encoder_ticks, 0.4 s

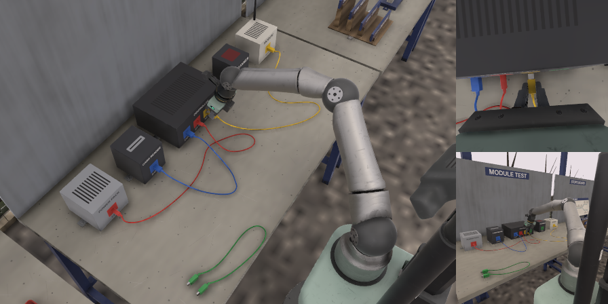R joints 48 57 53 75 -48 50 9, 706 -208 56, 34 0 -94, -1 -100 0, 15. Torso joints 449. Camera 73 654 1217, 34 -51 -79, -83 -56 1
2593,2694,2646,2904,1498,2616,2155,15,449

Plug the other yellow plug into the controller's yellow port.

2583,2711,2656,2877,1482,2625,2157,6,448
